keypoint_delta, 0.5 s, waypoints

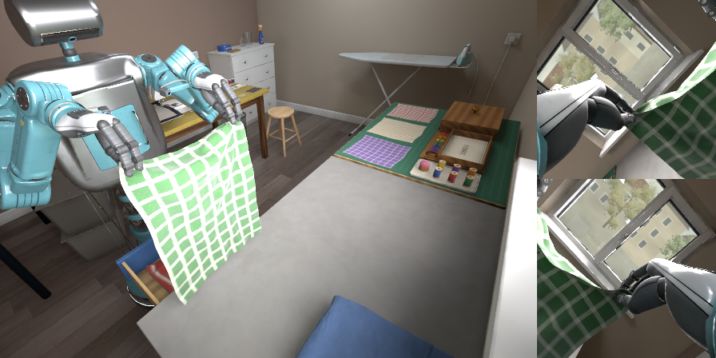R -267 234 386, 44 83 -35, 73 -55 -41, 0, tips 18 44 122, 24 59 124, 4 58 125. L -106 234 585, 43 83 -34, -56 55 63, 0, tips 17 -47 123, 22 -60 126, 5 -56 123. Base. Camera 1461, -4 58 81, 100 7 0

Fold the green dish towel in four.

R501500502501500498501500498t503531481i496478489m501487493 L500501502502499499502498499t504465477i497530485m500509495 B500628501
